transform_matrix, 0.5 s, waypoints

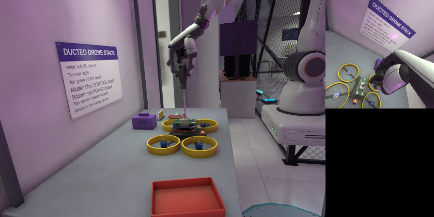R 531 69 1158, -2 3 -100, 98 -18 -2, 26, tips 21 42 177, 34 89 178, 9 89 178, -14 61 79, -31 59 72. Base. Camera 383 887 1215, 28 -93 -25, -96 -27 -8
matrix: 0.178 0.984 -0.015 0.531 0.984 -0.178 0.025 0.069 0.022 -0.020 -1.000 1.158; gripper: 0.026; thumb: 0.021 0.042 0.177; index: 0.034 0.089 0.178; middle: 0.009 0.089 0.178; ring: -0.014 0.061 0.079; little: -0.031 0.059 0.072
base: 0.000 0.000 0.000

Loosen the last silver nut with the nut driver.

matrix: 0.759 0.651 -0.008 0.544 0.651 -0.758 0.027 0.070 0.012 -0.025 -1.000 1.158; gripper: 0.012; thumb: 0.022 0.059 0.173; index: 0.032 0.082 0.176; middle: 0.008 0.081 0.175; ring: -0.014 0.062 0.079; little: -0.030 0.059 0.072
